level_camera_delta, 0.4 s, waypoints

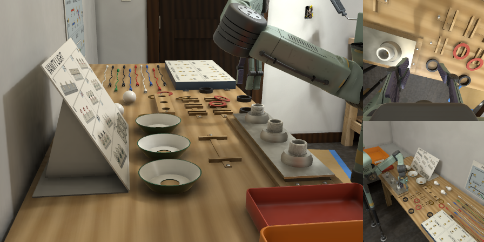R 206 284 1270, -7 100 -2, -39 -1 92, 67. Base. Camera 1253, 0 31 95, 100 -1 0

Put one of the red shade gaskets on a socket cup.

R473533652496533513500 B500500500
